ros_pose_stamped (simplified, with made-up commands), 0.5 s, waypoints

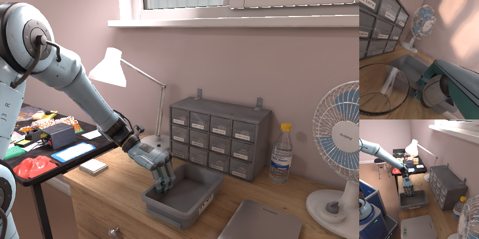R 585 332 40, 29 -15 -94, 71 -63 32, 0, tips 19 43 147, 26 58 149, 4 57 148, -15 57 145, -33 60 130. Camera 490 -353 518, 18 92 -35, 98 -19 0
pose: {position: {x: 0.5847, y: 0.3322, z: 0.0402}, orientation: {x: 0.896, y: 0.411, z: 0.105, w: 0.129}}
gripper: {position: 0.0000}
thumb: {thumb_x: 0.0185, thumb_y: 0.0430, thumb_z: 0.1473}
index: {index_x: 0.0255, index_y: 0.0583, index_z: 0.1491}
middle: {middle_x: 0.0039, middle_y: 0.0572, middle_z: 0.1479}
ring: {ring_x: -0.0145, ring_y: 0.0569, ring_z: 0.1447}
little: {little_x: -0.0328, little_y: 0.0595, little_z: 0.1298}

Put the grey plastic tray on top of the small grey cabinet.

pose: {position: {x: 0.5850, y: 0.3312, z: 0.1393}, orientation: {x: 0.869, y: 0.463, z: 0.114, w: 0.129}}
thumb: {thumb_x: 0.0224, thumb_y: 0.0777, thumb_z: 0.1310}
index: {index_x: 0.0220, index_y: 0.0355, index_z: 0.1380}
middle: {middle_x: 0.0056, middle_y: 0.0489, middle_z: 0.1431}
ring: {ring_x: -0.0138, ring_y: 0.0537, ring_z: 0.1433}
little: {little_x: -0.0318, little_y: 0.0585, little_z: 0.1298}
